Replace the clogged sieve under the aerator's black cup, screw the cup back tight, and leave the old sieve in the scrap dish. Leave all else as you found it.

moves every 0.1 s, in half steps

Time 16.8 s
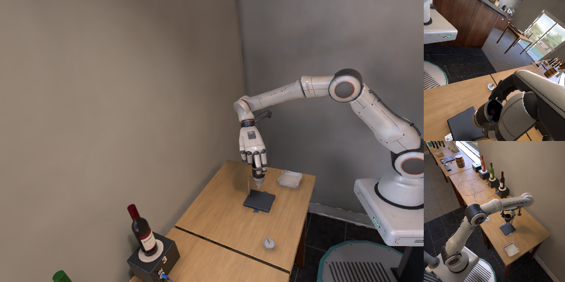C529 R531664470500600500504500400054t521528676i534602679m509604679r486561579l469559572e611574453

R501498502500534500500t500496500i500503500m500503500
R503498501500562500500t500494500i499509499m500507499r500497504l501497504
R503496498500586500500t500496500r500495506l500498504
R503496498499600503500t500499500m500502499r500499507l501498508
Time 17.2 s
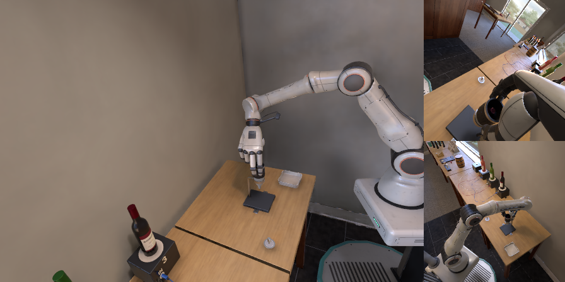C529 R531665471502600500463501407067t521523676i534610678m509611678r486558583l469557575e620567450

R503496498500602504500i500499500m500499500r500499504l501499506
R503496498502598503500r500500503l501500503
R502496499502590503500r500500503l500500502
R502496499500580504500r500500503l500500503
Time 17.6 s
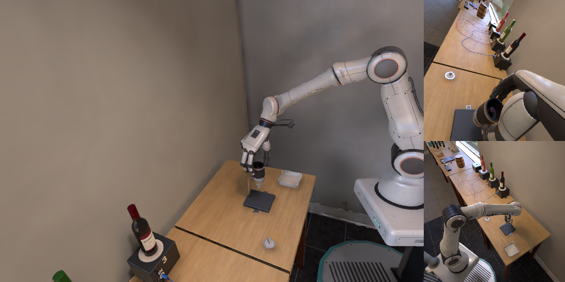C529 R531665471502600500410501456065t521523676i534609678m509610678r486557589l469556581e637557440

R503496496500570504500r500500503
R503496496502560503500r500500503
R501496497503552501500r500500503l501499501
R502496499503546501500
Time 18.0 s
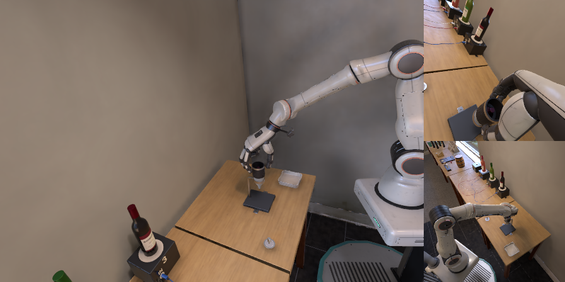C529 R531665471501600499400501501065t521523676i534609678m509610678r486557593l469556584e645554432

R502498499501540502500
R501498497501536502500
R499498498502534499500
R499498498502532499500
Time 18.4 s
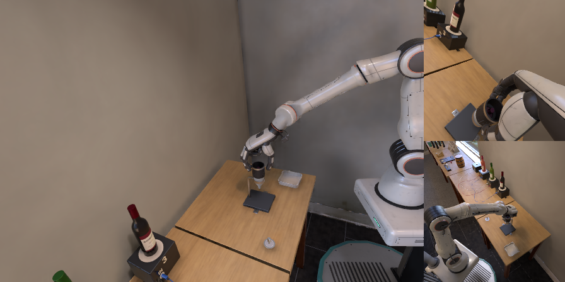C529 R531665470500600500404500529065t521523676i534609678m509610678r486557594l470555584e649553429

R502498499500532500500
R503498501500532500500
R502498499502532499500
R500498500502536499500
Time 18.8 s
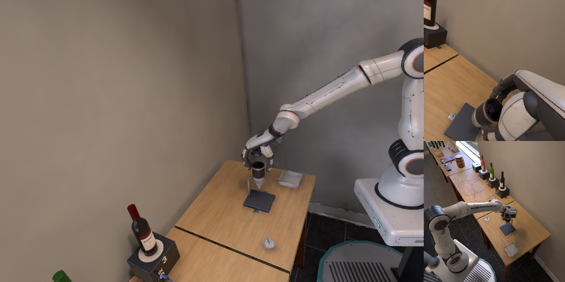C529 R531665470500600499414501551065t521523676i534609678m509610678r486557594l470555584e649553428

R500498500502540499500
R501500502502546499500
R501500502502558499500
R500498500503568501500
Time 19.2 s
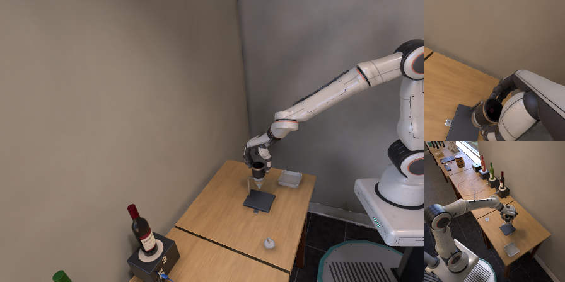C529 R531665470500600499437501578065t521523676i534609678m509610678r486557594l470555584e646553427

R500498500502578499500
R500498500500590500500
R500500500499596498500
R502502499501598497500
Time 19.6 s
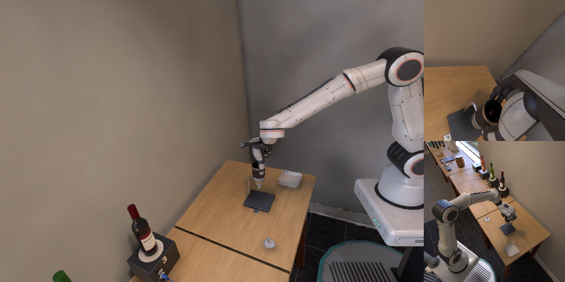C529 R531664471498600500497500600065t521523676i534609678m509610678r486557594l470555584e632557427

R502502499500600496500
R502502499498604497500
R502502499498604497500
R503504498497604499500
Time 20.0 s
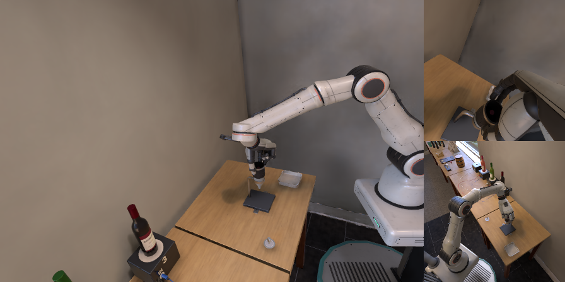C529 R531664471499600501567500574065t521523676i534609678m509610678r486557594l470555584e611568429

R502504499497606499500
R502502499497604499500
R502502499496598500500
R503502498496584500500
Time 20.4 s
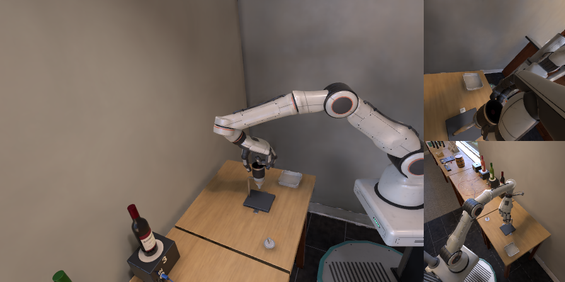C529 R531664471500600502600500506065t521523676i534609678m509610678r486557594l470555584e597582438

R502500499496562500500
R501500497496530500500
hold
hold
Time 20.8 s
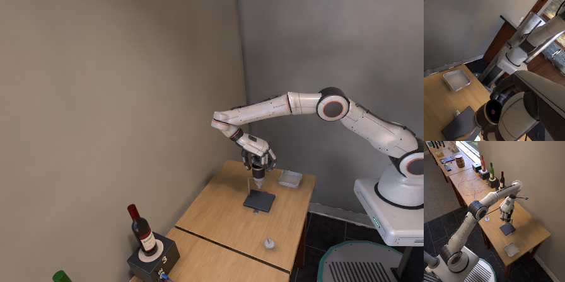C529 R531665471500600500598500478065t521523676i534609678m509610678r486557594l470555584e595586443

hold
R503498501500502500500t501505500i500495500m500495500
hold
Ri500496500m500495500
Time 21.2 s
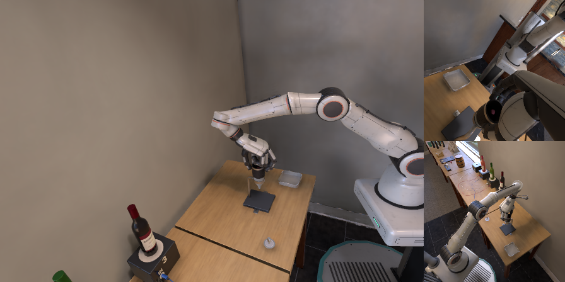C529 R531665471500600500597500477057t521527677i534605678m509605678r486557594l470555584e595586443

R502500499500498500500t500499500i500496500m500495500
R502500499500494500500i500496500m500495500
R502498499500488500500i500496500m500499500
R502498499500464500500t500506499i500498500m500497499
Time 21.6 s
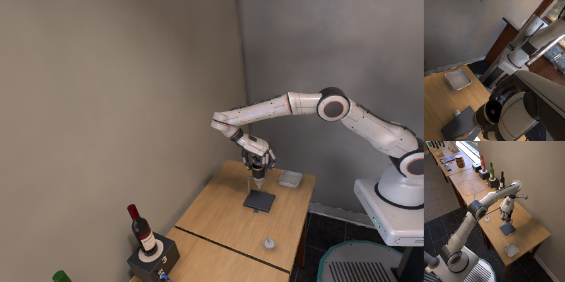C529 R531665471500600500599500485055t521526677i534602678m509603678r486557594l470555584e595586442

R503498501500436500500t501521496i499491498m500490497r500500497l500501497
R502496499501416502500t503534492i498485497m499484495r500500496l501500496
R502496499501402502500t503538490i498483496m499482494r500500496l501501496
R504496500502396499500t503538490i498482496m499481494r500500496l501501496
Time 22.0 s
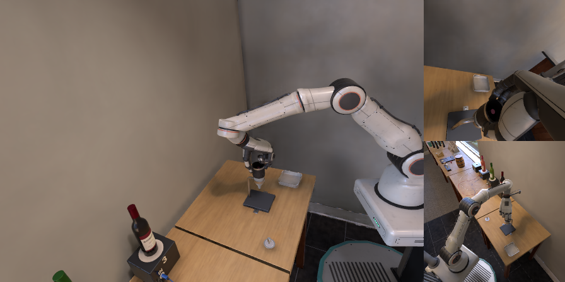C529 R531665470500600499587501549050t522529676i534600678m508600677r486557589l470556580e602576434

R504496500502398499500i498481496m500481494r500500496
R504496500503398501500t502539489m500482494r500501496l500501497
R504496500503398501500t501539489r500501496l500501497
R504496500503398501500
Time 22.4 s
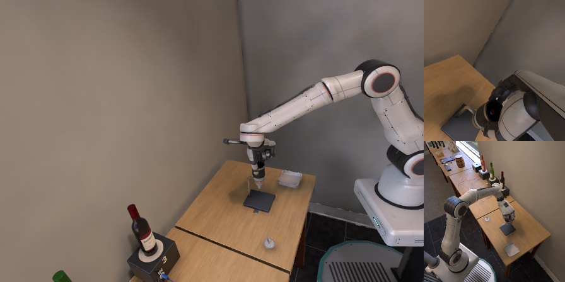C529 R530665470501600499528500596050t523529676i534600678m508600678r486558584l470558576e619563428

R505496502501400502500r499501496l500501497
R505496502501402502500
R505496502501404502500
R505496502501412502500r500502498l500501498
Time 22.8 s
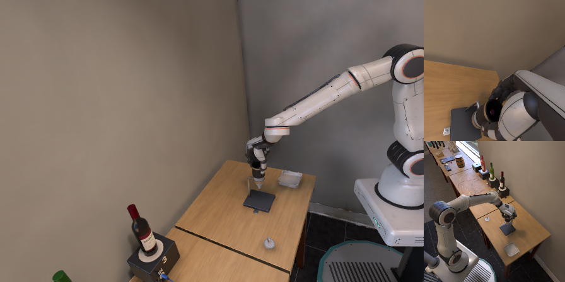C529 R530665470501600500456501590049t523529676i534600678m508600678r486559581l469559574e639555427

R507498501501424502500
R507498501501434502500
R508498502498446501500
R506498503498454501500
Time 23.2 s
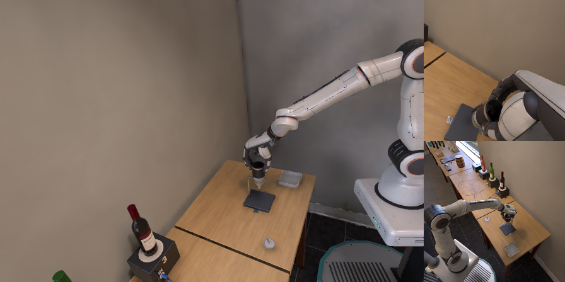C529 R530664470501600500420501560049t523530676i534600678m508601678r486560580l469559572e648553427

R506498503498462501500t500537490r499501499
R506498503498466501500
R506498503498468501500
R506498503500468500500
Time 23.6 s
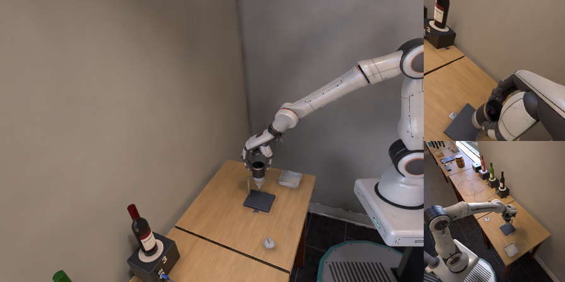C529 R530664470500600500407500537049t523530676i534600678m509601678r485561579l469560572e649553428

R506498503500468500500
R506498503498468501500
R506498503498466501500
R506498503497462499500
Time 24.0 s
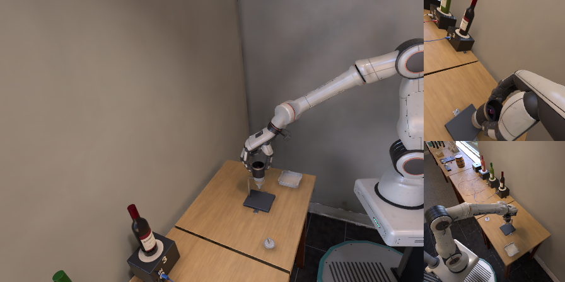C529 R531664470500600501401500512049t523531676i534601678m509601678r485561579l469560572e648553430

R504498503499458498500
R504498503498452501500t499536489i497480494
R505498504498444501500
R505498504497436499500
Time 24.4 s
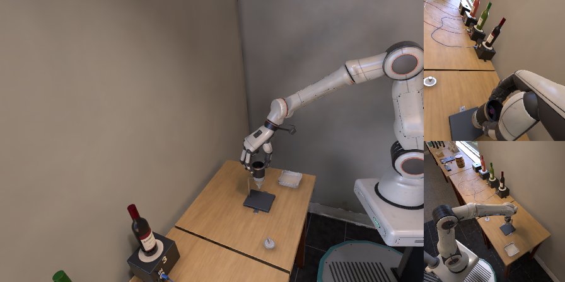C529 R531664470500600501404500473049t522531676i534601678m508601678r485561579l469560572e643555435

R503496505499428498500
R503496505499416498500
R503496505499408498500
R503496505499402498500
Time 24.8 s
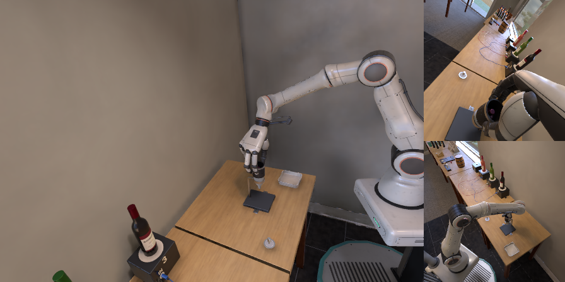C529 R531664470499600501440500420049t521531676i534601678m508601678r485561579l469560572e630561444

R503496505498400497500
R502496503498410497500
R500496504498424497500
R499496503500452496500
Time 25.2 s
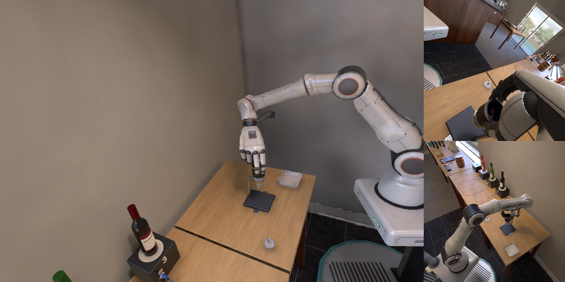C529 R531664470499600500498500400049t521531676i534601678m508601678r485561579l469560572e614572452

hold
R501496502
R501496502500500500500
R501496502500500500500
Rt501531492i498483496m500483494
Rt500513498i499493499m500493498
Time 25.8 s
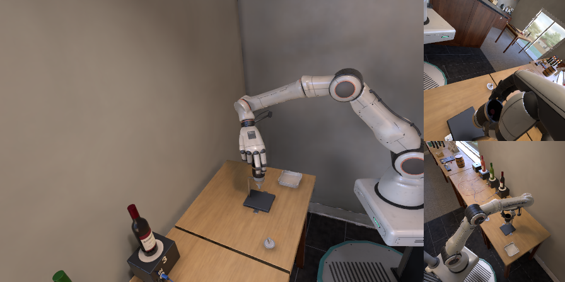C529 R531664470500600500502500400050t521530676i534601678m508601678r485561579l469560572e612574453

R501496502500498500500t500499500i500501500m500500501
Rt500499500i500501500m500501500
R501496502502498499500t500499500i500501500m500501500
Rt500498500i500501500m500502500
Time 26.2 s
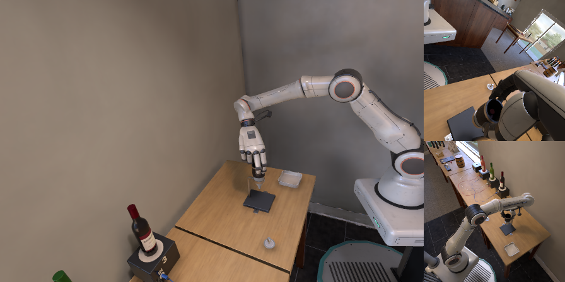C529 R531664470500600500503500400054t521528676i534603678m508604679r485561579l469560572e611574453

R503498501500504500500t500496500i499503500m500503500r500500501l500500501
R503498501500528500500t500495500i499507500m500506499r500499502l500499502
R503498501500556500500i499507499r500497509l501497507
R503498498499580503500i500503499m500502499r500498506l502495507
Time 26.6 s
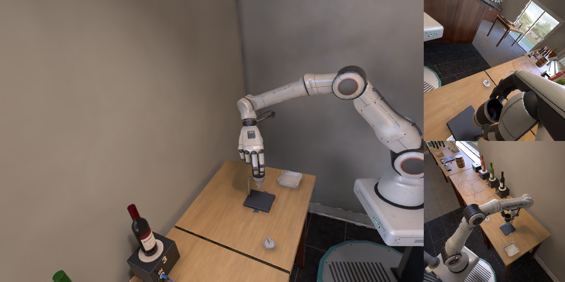C529 R531664471501600500482500402065t521524676i533610678m508610678r486559583l468558575e615571452

R503498498499594503500l501498507
R503496498501600502500i500499500r501498505l500501504
R503496498502600503500l501501504
R503496498503594505500r500498504
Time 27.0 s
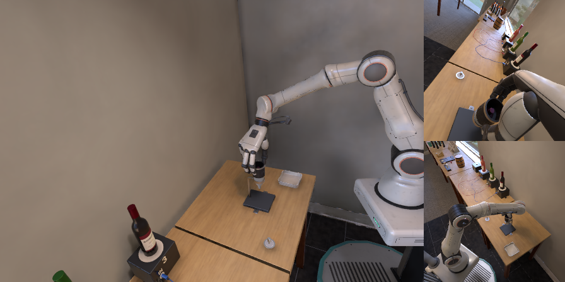C529 R531664471502600499421501439066t521523676i533610677m508610678r486556590l469556582e632559443

R503496498502582503500r500500503
R503496498502572503500t500501500l500499501
R503496498502560503500r500501502
R503498498502552503500
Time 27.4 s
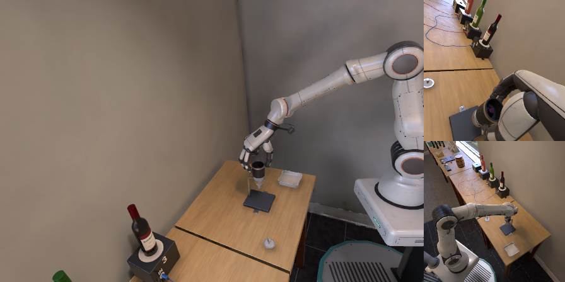C529 R531664471501600499401501489065t521523676i533610677m508610678r486556593l470555584e644554434

R501498497503546501500
R501498497503542501500
R500498500503538501500
R502498499503534501500
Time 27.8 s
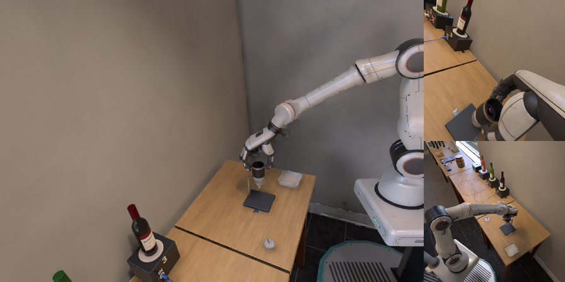C529 R531664471500600499402500522065t521524676i533610677m508610678r486557594l470555585e648553430

R501498497502532499500
R502498499500530500500
R502498499501532502500
R502500499503532501500
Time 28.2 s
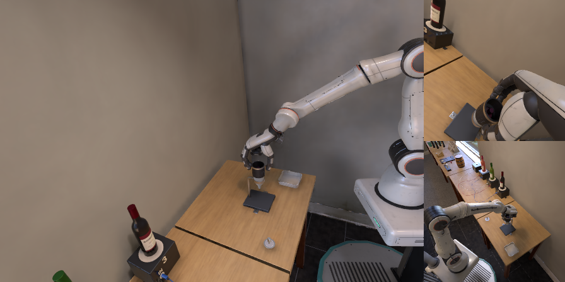C529 R531664470500600499411500545065t521524676i533610677m508610678r486557594l470555585e650553428

R500498500502534499500
R500500500502540499500
R500498500502546499500
R502500499502556499500
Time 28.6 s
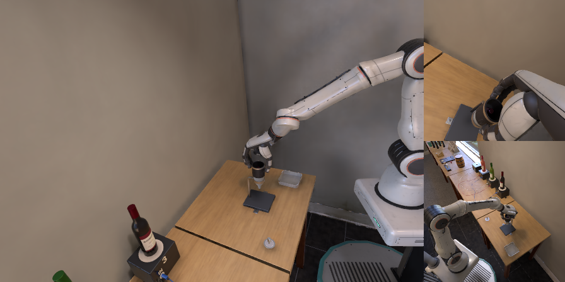C529 R531664470500600499428500570065t521524676i533610677m508610678r486557594l470555585e648553427

R500498500502564499500
R500498500502574499500
R500500500501584497500
R502500499499592498500
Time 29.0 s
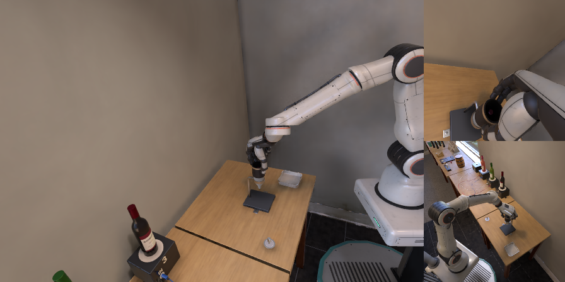C529 R531664471499600500476500597065t521524676i533610677m508610678r486557594l470555585e637555427

R502502499499596498500
R502502499501600497500
R501502497498602497500
R501502497498602497500
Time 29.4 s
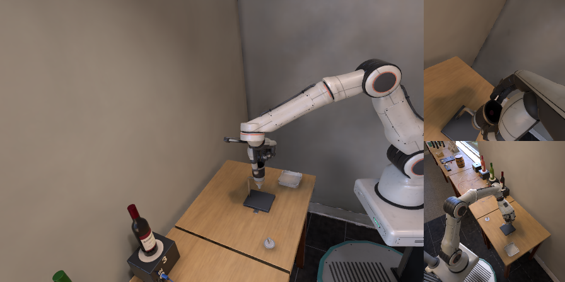C529 R531664471499600501548500588065t521524676i533610677m508610678r486557594l470555585e617564428

R503504498496604497500
R503504498496604497500
R502502499497602499500
R501504497496600500500
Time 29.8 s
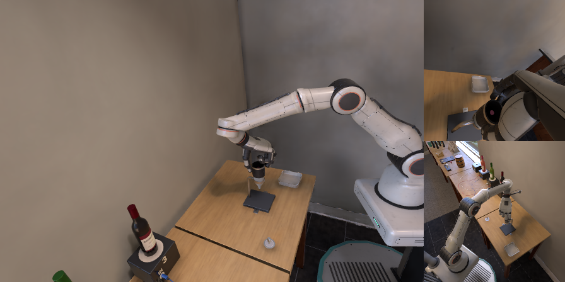C529 R531664471500600502596500527065t521524676i533610677m508610678r486557594l470555585e600578435

R502504499496586500500
R502500499496568500500
R503500498496536500500
R503500498
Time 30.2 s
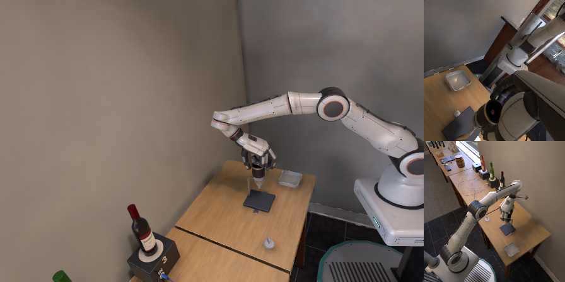C529 R531664471500600501598500478065t521524676i533610677m508610678r486557594l470555585e595586443

hold
R501498497498500501500
Rt500504500i500497500m501497500
Rt500505500m501496500
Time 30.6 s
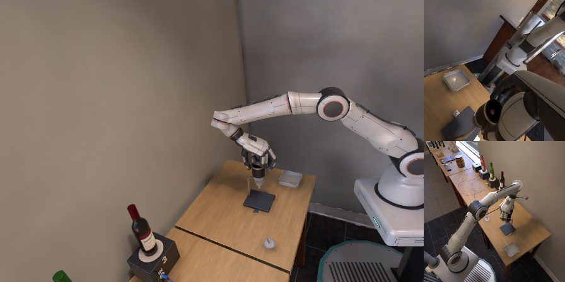C529 R531664470500600500598500478061t521526676i533608677m509608677r486557594l470555585e595586443

R502500499500502500500i500496500m500496500
R503500501500500500500t500504500i500497500m500496500
R503498501500496500500t500499500i501497500m500496500
R502498499500494500500i501497500m500496500
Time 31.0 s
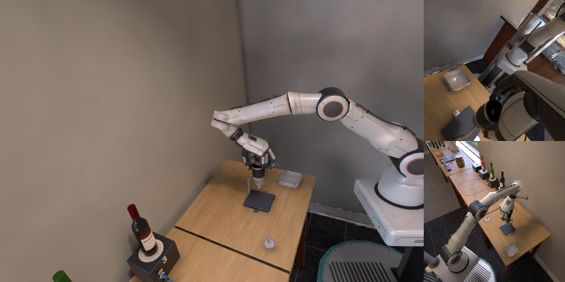C529 R531664470500600500598500479056t521527677i534604677m509604678r486557594l470555585e595586443

R502498499500484500500i500497500m500501500
R503498501500458500500t500499500i500497501
R503498501501432502500i500497501
R503496498501414502500t501511499i499497500m500495499r500501499l501501499
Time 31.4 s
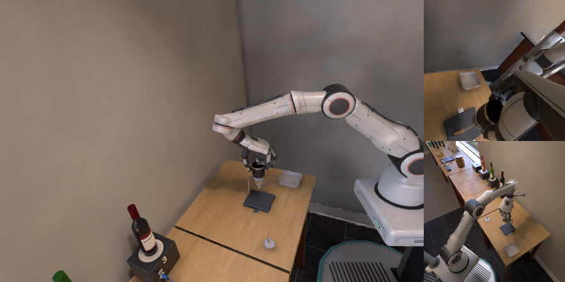C529 R531664471500600499599501516056t521526677i534601679m509605678r486557594l470555584e597582439

R503496498502402499500t502525495i499491497m499487497r500500496l501501497
R502496499502396499500t503538490i498484495m499482494r500500496l501501496
R503494501502396499500t502538490i498484496r500500496
R504494500503398501500t502538490i498482496m500482495r500500496l501501496
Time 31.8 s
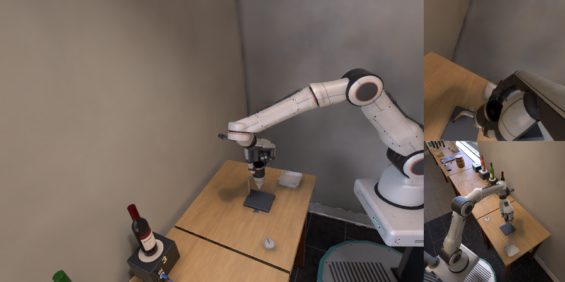C529 R530664470501600499559501581050t522530676i533600677m508601677r486557589l470556580e610569430

R504494500503398501500t501538489m500482495r500500496
R505494502503400501500r499500496l500501497
R505494502501402502500r499501496l500500497
R505494502501402502500
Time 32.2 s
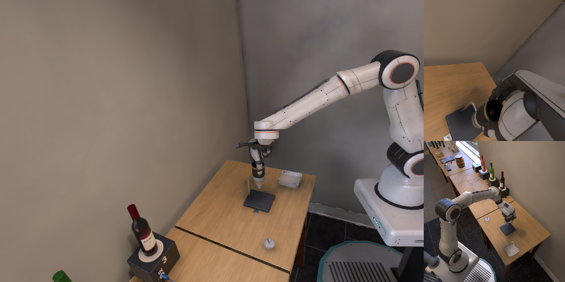C529 R530664470501600499487501599050t523530676i534600678m509601678r486557584l470557576e630558427

R505496502501404502500t501538489r500501496l500501497
R505496502502416503500
R508496502499426503500
R508496502499436503500r500502498l500501498
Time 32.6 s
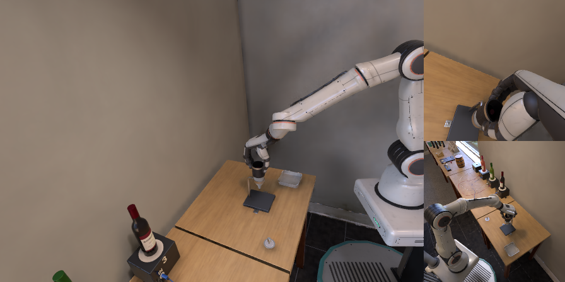C529 R530664470501600500432501573050t523530676i534601678m509602678r486558581l469558574e645553427

R506496503499448503500
R506496503498456501500
R506496503498462501500t500537489m499481493r499502499
R506498503498464501500
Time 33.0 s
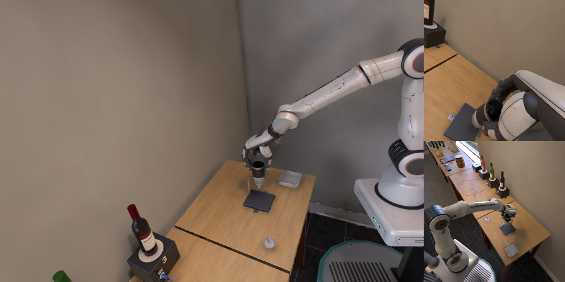C529 R530664470501600500412501547050t523531676i534601678m509602678r486560579l469559572e649553428

R506496503498468501500
R506496503498470501500
R506496503498468501500
R505496504498466501500
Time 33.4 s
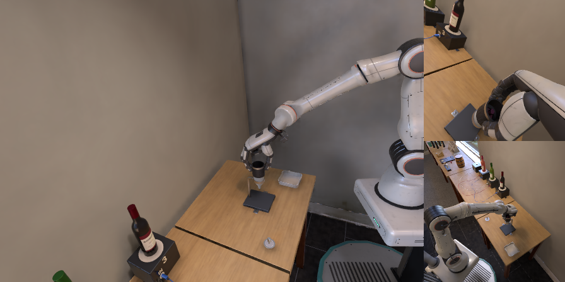C529 R531664470500600500403500524050t522531676i534601678m509602678r486561579l469559572e649553429

R505496504498464501500
R505496504500462500500
R504496503500456500500t499536489
R504496503498452501500
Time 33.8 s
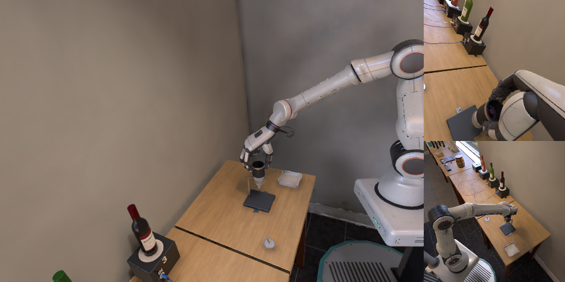C529 R531664470500600501400500493050t521531676i534601678m508602678r486561579l469559572e646554432

R505496504497444499500
R503496505497434499500
R503496505497426499500
R503496505499416498500
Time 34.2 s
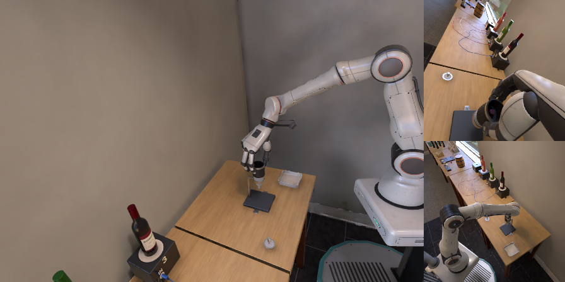C529 R531664470500600501417500444050t520531676i534601678m508603678r486561579l469559572e637557439

R500496504499406498500
R500494504499402498500
R500494504498400497500
R500494504498410497500
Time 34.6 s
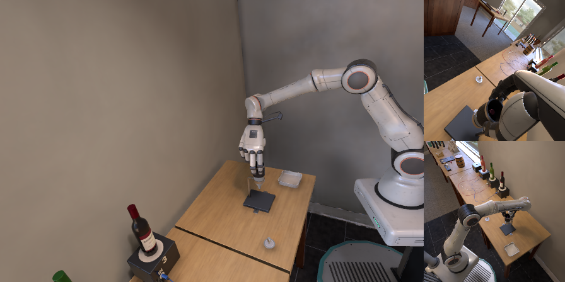C529 R531664470499600500476500403050t520531676i534601678m508603678r486561579l469559572e620567450

R499494503498428497500
R501494502501460497500
R500494500501488497500
Rt503536490m500479493
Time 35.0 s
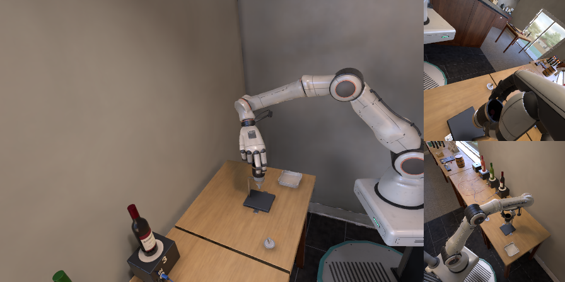C529 R531664470500600500502500400050t520531676i534601678m508603678r486561579l469559572e612574453

hold
Rt502528493i498486497m500484495
R501496502500498500500t500510498i499495499m500495498
Rt500499500i500501500m499500500
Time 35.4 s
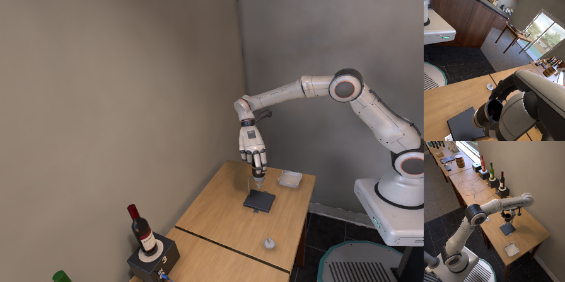C529 R531664470500600499503499400051t520530676i534602678m509604678r486561579l469559572e611574453

R500496500502498499500i500501500m499501500
Rt500498500i500501500m500501500
Rt499498500i500502500m500502500
R503496501501506502500t500494500i500505500m500505500r500499502l500499502
